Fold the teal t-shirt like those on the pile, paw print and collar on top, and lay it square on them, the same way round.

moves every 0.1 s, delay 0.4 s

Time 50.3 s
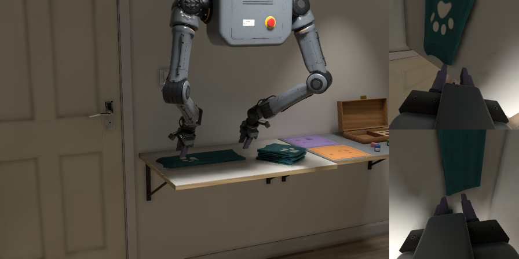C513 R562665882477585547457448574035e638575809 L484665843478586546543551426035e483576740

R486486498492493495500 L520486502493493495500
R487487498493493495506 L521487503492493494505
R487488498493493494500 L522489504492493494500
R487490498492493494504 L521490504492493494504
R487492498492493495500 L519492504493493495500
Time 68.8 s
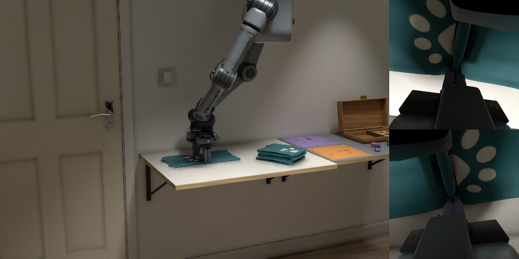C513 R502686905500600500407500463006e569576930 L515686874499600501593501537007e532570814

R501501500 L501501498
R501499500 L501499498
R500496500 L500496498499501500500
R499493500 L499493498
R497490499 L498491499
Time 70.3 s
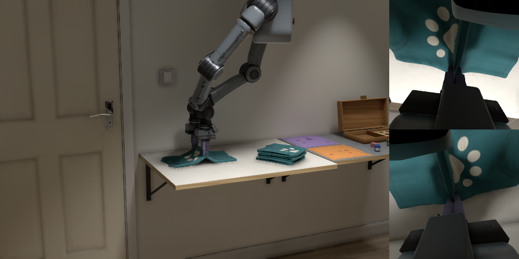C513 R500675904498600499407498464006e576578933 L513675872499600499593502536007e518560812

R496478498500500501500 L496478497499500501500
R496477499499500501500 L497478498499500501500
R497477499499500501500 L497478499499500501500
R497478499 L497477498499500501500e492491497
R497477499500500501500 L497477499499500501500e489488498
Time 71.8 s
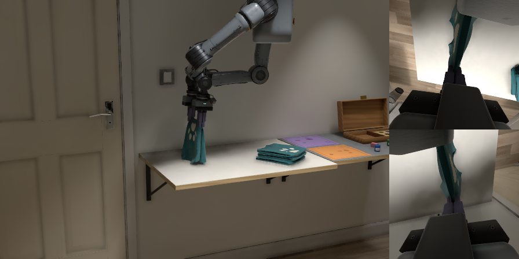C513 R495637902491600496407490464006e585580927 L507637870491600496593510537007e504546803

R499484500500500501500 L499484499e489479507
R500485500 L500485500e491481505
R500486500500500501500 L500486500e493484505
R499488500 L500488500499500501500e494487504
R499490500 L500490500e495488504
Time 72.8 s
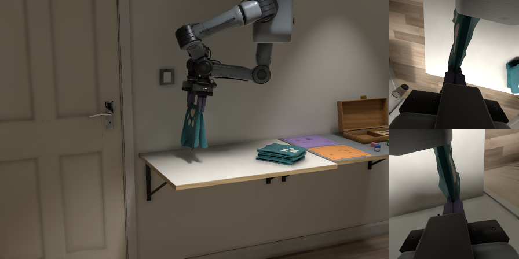C513 R494620902488599495408487464006e587579918 L507620870488599494592513536007e493526809

hold
hold
L500500500
hold
L500500500500500501500
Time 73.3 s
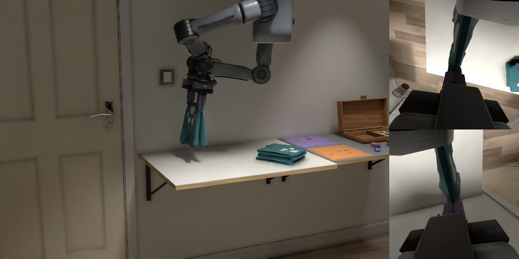C513 R494617902487599495408486464006e587579916 L507617869488599494592513537007e492521811

hold
hold
hold
hold
hold
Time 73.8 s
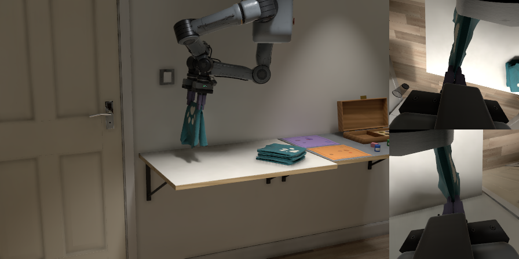C513 R494617902487599495408486464006e587579916 L507617870488599494592514537007e492521811

hold
hold
hold
hold
hold
B499500499
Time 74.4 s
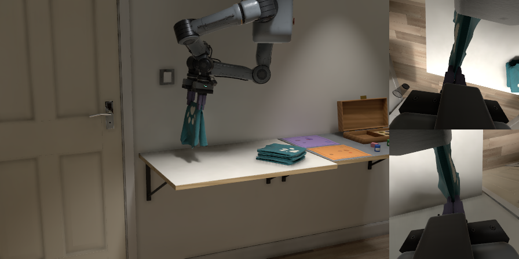C513 R494617902487599495408486464006e587579916 L507617870487599494592514537007e492521811

B494500496
B485499491
B475499485
B466499479
B458499473
B451498469
B445498466
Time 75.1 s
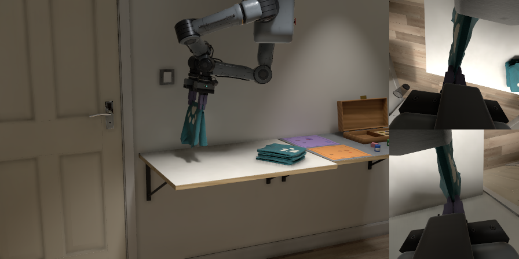C513 R496617903487599495408486464006e590579916 L508617870487599494592514536007e494521812

B440499463
B436499460
B434499458
B433499458
B433499458
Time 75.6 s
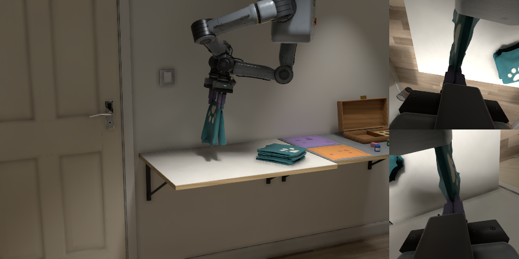C513 R522617908487599497405486473006e620579912 L532617875487599495595514527007e513521819

B435499459
R500500500500501500500 B439499461
B444499465
B449499468
B456499472
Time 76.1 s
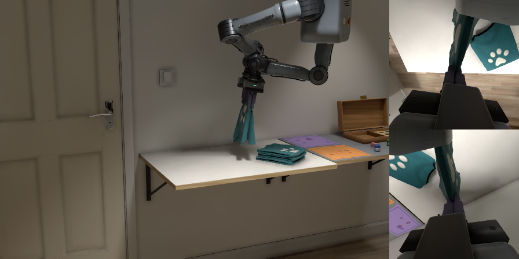C513 R566617911486599499402486489006e663579899 L570617877486599498598514511007e542521824

B463499477
B471499482
B480499488
B490499494
hold
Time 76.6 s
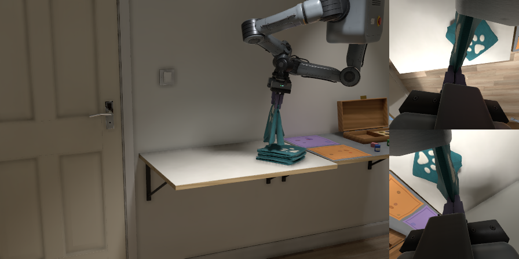C513 R607617908486599501401486504006e697579883 L605617873486599500599514496007e567521826

hold
hold
hold
hold
hold
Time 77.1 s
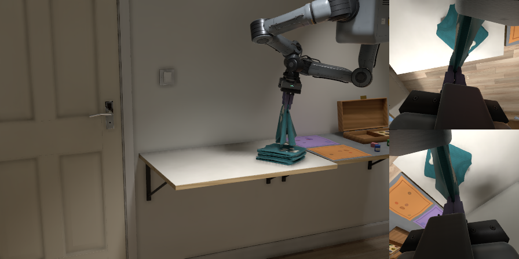C513 R618617906486599501401486508006e707579878 L615617871486599500599514492007e575521825

hold
hold
hold
hold
hold
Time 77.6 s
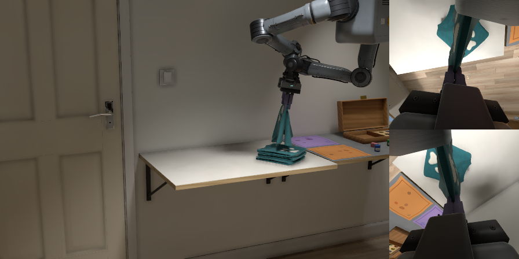C513 R617617906486599501401486508006e707579878 L614617871486599500599514492007e575521825

hold
hold
hold
hold
hold
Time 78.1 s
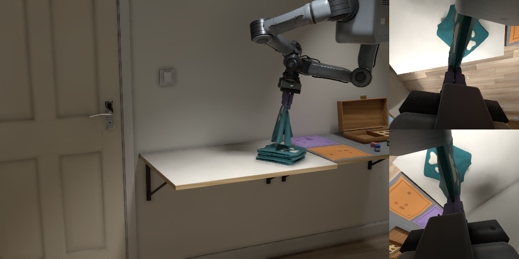C513 R617617906486599501401486508006e707579878 L614617871486599500599514492007e575521825

hold
hold
hold
hold
R499500501 L499500501500501500500
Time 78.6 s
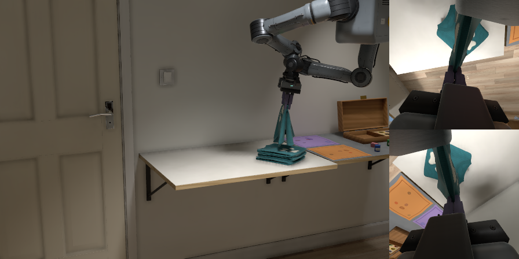C513 R617617906486599501401486508006e707579878 L614617871486599500599514492007e575521825

R498500501500501501500 L497500502501502500500e498493501
R497500503500503501500 L494499503501503500500e497491500
R496500504500504500500 L491499504500504500500
R494499506500504501500 L489500507500505501500
R494500507500505501500 L487500508500505501500
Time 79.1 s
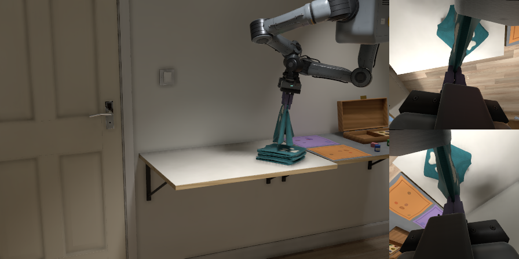C513 R617617906486599501401486508006e707579878 L614617871486599500599514492007e575521825

R493500508500506501500 L486500509500506501500
R491499508500507501500 L483500510501507501500
R490500510500508501500 L482499511501507501500
R490501510501508502500 L480499511500508502500
R489500511501508502500 L480500513500508502500
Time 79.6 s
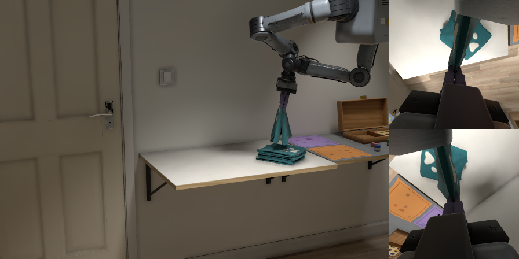C513 R615617908485599502402485514006e705579880 L610617874485599502598515485007e574518825

R489500511500508501500 L479500514500508501500e498491501
R487499511500508502500 L478500514501509501500
R487500511501509502500 L478500515501509502500
R487500511501509501500 L478500514501508502500
R487500511501508501500 L478499515501508502500
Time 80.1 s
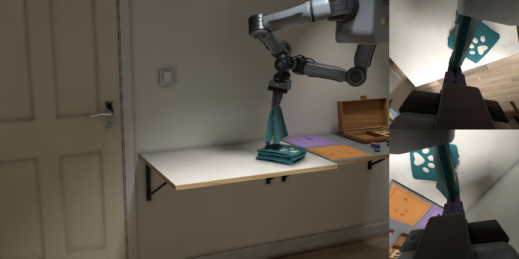C513 R609617914483598505406482529006e702579886 L599617881483598505594518471007e573515824

R487501510501508502500 L478501515501508501500
R487502511501508502500 L479503515501508501500
R487504511501507502500 L479504514501507502500
R487506510501507502500 L480506514501507502500
R488508510500506502500 L482508513501506501500e504499508
